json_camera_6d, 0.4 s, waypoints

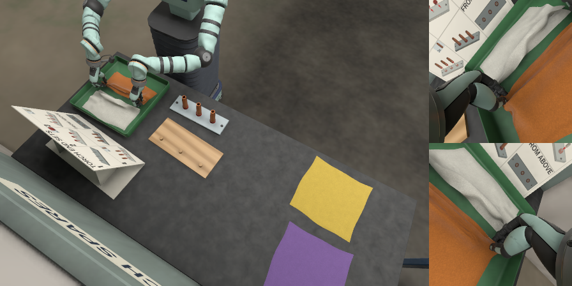R -545 -289 1228, 11 22 97, -50 86 -14, 2, tips 14 27 104, 18 40 104, 3 42 104. L -353 -204 1191, 10 22 97, 50 -86 14, 0, tips 9 -37 102, 18 -46 105, 3 -53 105. Base. Camera 1028, 2 -42 -91
{"right": {"position": [-0.545, -0.289, 1.228], "rotation": [0.861, 0.467, -0.203, -0.498, 0.856, -0.140], "gripper": 0.002, "thumb": [0.014, 0.027, 0.104], "index": [0.018, 0.040, 0.104], "middle": [0.003, 0.042, 0.104]}, "left": {"position": [-0.353, -0.204, 1.191], "rotation": [-0.861, -0.468, 0.198, 0.498, -0.856, 0.142], "gripper": 0.000, "thumb": [0.009, -0.037, 0.102], "index": [0.018, -0.046, 0.105], "middle": [0.003, -0.053, 0.105]}, "base": [0.000, 0.000, 0.000]}

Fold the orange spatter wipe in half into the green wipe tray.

{"right": {"position": [-0.548, -0.285, 1.230], "rotation": [0.861, 0.467, -0.202, -0.503, 0.841, -0.200], "gripper": 0.037, "thumb": [0.012, 0.015, 0.105], "index": [0.018, 0.064, 0.105], "middle": [0.004, 0.064, 0.105]}, "left": {"position": [-0.355, -0.199, 1.193], "rotation": [-0.861, -0.470, 0.194, 0.504, -0.840, 0.202], "gripper": 0.042, "thumb": [0.013, -0.014, 0.104], "index": [0.016, -0.072, 0.103], "middle": [0.003, -0.067, 0.105]}, "base": [0.000, 0.000, 0.000]}
